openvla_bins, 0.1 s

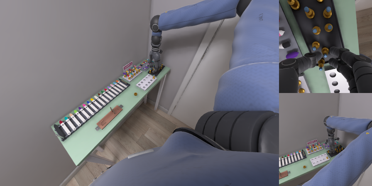R 132 -225 876, 3 65 76, 57 61 -55, 17, tips 0 -20 177, 15 19 178, -15 19 178. Base. Camera 572, 0 -64 -77

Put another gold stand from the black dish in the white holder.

128 129 129 128 128 128 28 128 128 128 128 128 128 128 128 128 128 128 128
